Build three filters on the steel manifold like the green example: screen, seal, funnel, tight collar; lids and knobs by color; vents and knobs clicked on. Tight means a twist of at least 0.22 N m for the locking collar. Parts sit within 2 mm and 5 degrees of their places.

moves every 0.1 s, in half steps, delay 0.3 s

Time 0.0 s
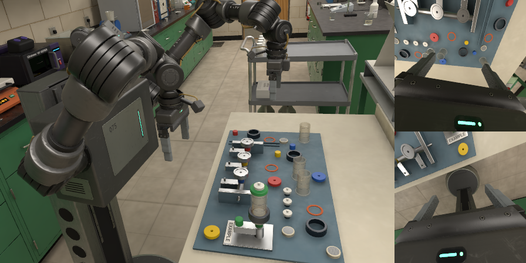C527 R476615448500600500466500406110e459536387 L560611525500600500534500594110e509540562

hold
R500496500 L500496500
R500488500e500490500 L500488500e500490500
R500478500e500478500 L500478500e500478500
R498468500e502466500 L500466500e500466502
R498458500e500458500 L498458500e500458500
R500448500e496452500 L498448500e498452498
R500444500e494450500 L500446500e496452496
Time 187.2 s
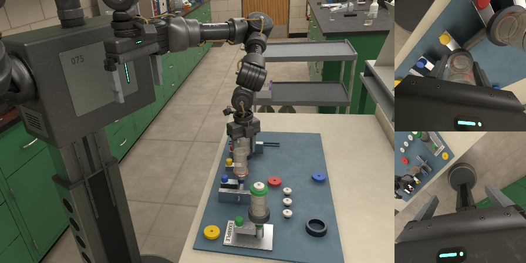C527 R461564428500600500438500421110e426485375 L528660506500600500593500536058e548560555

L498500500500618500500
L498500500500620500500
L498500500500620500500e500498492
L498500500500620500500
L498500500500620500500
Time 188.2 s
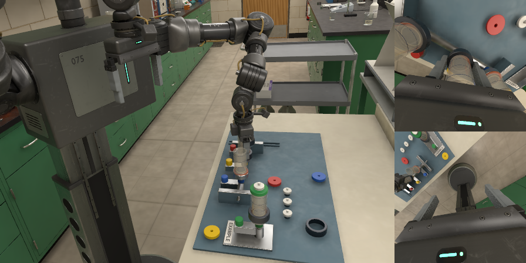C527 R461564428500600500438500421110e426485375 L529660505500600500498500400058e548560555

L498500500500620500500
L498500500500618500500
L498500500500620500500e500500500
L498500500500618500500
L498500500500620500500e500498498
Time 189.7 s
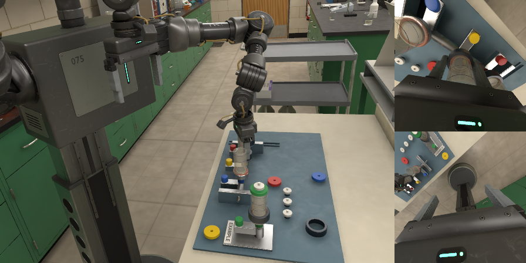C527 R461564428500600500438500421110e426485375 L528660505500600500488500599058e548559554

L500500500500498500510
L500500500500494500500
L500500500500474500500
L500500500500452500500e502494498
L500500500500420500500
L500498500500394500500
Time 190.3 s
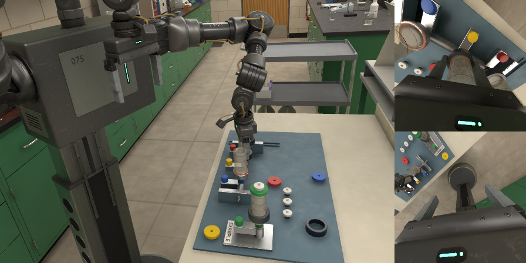C527 R461564428500600500438500421110e426485375 L528660506500600500491500600062e548559554

L498500500500380500500
L498500500500378500500e500500498
L500500500500378500500
L502498500500378498500
L500500500500376500500e500500498
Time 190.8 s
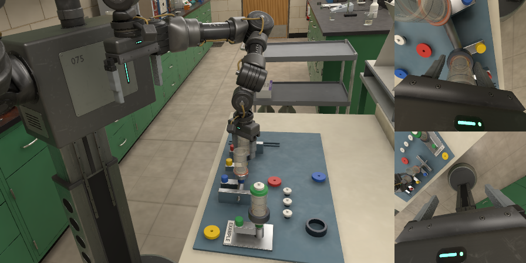C527 R461564428500600500438500421110e426485375 L528660506500600500426500567068e548560555

L498500500500376500500
L500500500500376500500
L500500500500378500500
L500500500500378500500e500500498
L500500500500376500500
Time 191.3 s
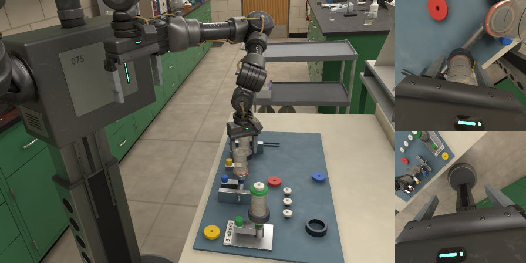C527 R461564428500600500438500421110e426485375 L528660506500600500407500464068e548559554

L500498500500376500500
L498500500502378500500e502502496
L498500500502378500500
L500500500500378500500e500498498
L500500500500378500500
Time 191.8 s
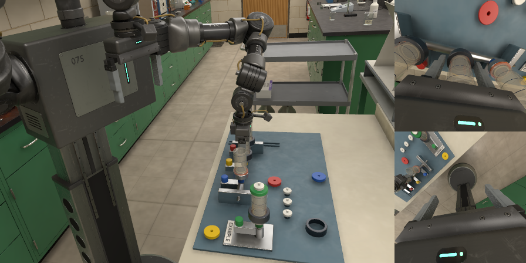C527 R461564428500600500438500421110e426485375 L528660506500600500490500401068e548560555

L500500500500378500500
L500500500500378500500
L500498500500378500500e500498504
L498500500500378500500
L498500498500384500500
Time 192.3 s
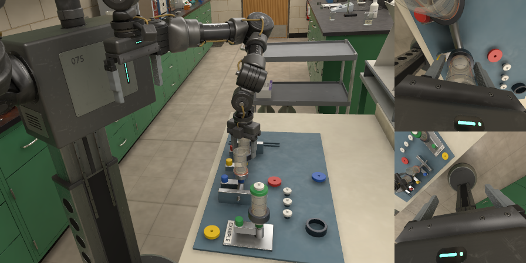C527 R461564428500600500438500421110e426485375 L528660506500600500584500445068e548561555

L498500500500408500500
L500498500500436500500e500498500
L500500500500466500500
hold
L500500500
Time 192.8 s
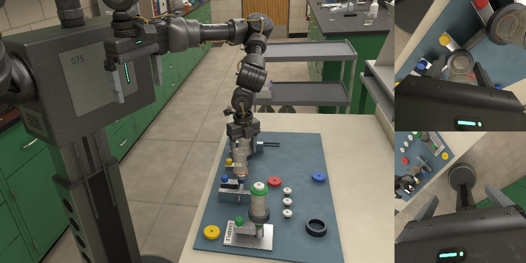C527 R461564428500600500438500421110e426485375 L528660506500600500591500542068e548561555

hold
hold
L500500500500502500484
L500500500500508500500
L500500500500526500500
L500500500500548500500
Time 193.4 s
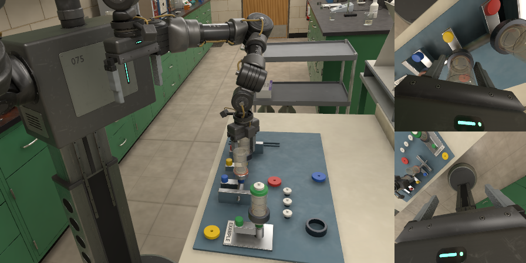C527 R461564428500600500438500421110e426485375 L528660506500600500583500555068e548561555

L498500500500580500500e502496498
L498500500500606500500
L498500500500620500500
L498500500500624500500e502494494
L498500500500624500500
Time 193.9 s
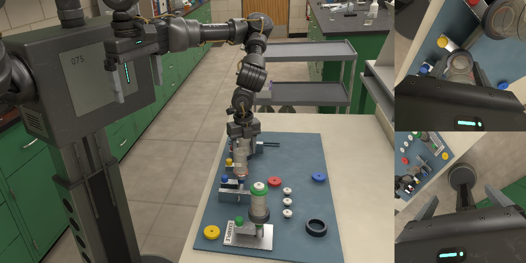C527 R461564428500600500438500421110e426485375 L528660506500600500599500515059e548561555

L498500500500624500500
L498500500500622500500
L498500500500622500500
L498500500500622500500e502496498
L498500500500622500500
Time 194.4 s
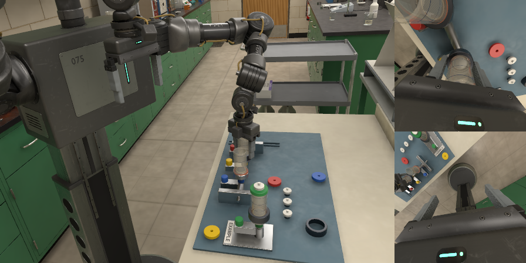C527 R461564428500600500438500421110e426485375 L529660506500600500558500418059e548560554

L498500500500622500500
L498500500500624500500
L498500500500622500500e502496500
L498498500500622500500
L498498500500622500500
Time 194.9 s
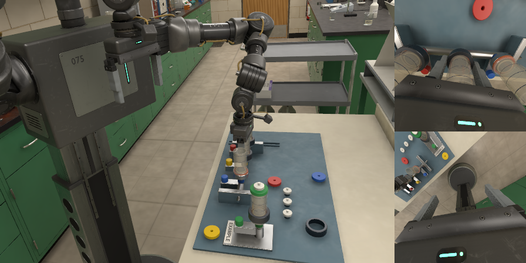C527 R461564428500600500438500421110e426485375 L529660505500600500454500411059e548560554

L498498500500622500500e500498500
L498498500500622500500
L498498500500624500500
L498498500500624500500e500496500
L500500500500490498504
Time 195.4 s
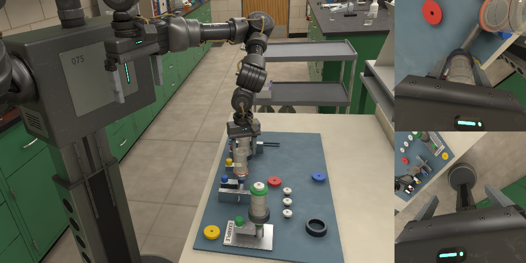C527 R462564428500600500438500421110e426485375 L528660505500600500400500500059e548560554

hold
hold
hold
hold
L498500498500516500500
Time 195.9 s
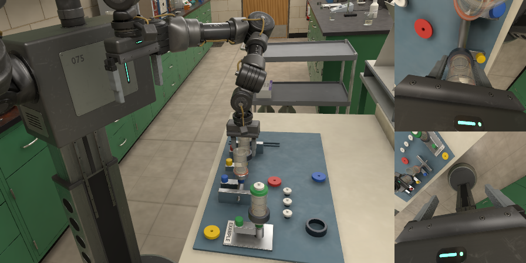C527 R462564428500600500438500421110e427485375 L529660506501600501404501529058e548560554

L498500498500534500500
L498500498500540500500
L500500500500534500500
L500500500500520500504
hold
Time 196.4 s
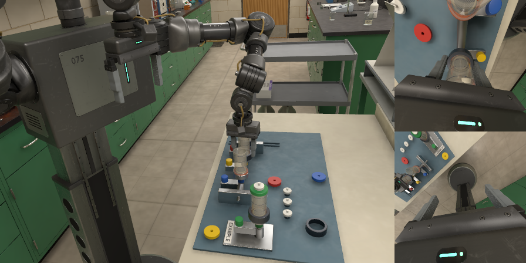C527 R461564428500600500438500421110e426485375 L528660505501600500410501543058e548560553

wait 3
L500500500500504500515
hold
hold
L500498500500502500500
L500484500
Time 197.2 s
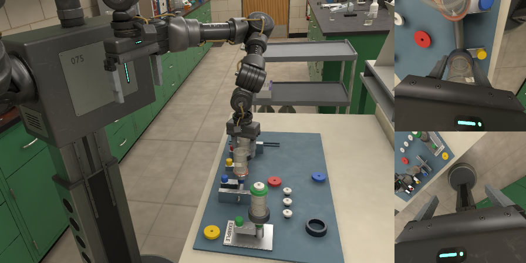C527 R461564428500600500438500421110e426485375 L528660505501600500415501552058e548560554

L500466500
L500436500
L498410498
L500392496500498500500e494434514
L506392490500492500500e494420500
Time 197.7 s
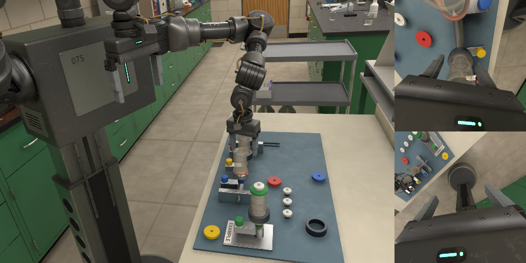C527 R462564428500600500438500421110e426485375 L529657506501600500415501553073e548558555

L519420466500470500500e503426472
L533458439502450500500
L542498423502438502500
L546522419500436502500
L546536423500436500500
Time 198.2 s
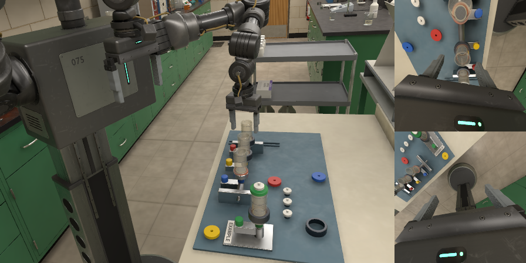C527 R461564428500600500438500421110e426485375 L530633503502600499411502546073e547542556

L545540425500436498500
L541540427500436498500e513520426
L540540423498436498500e509520426
L542540423498438498500
L544542423500436500500
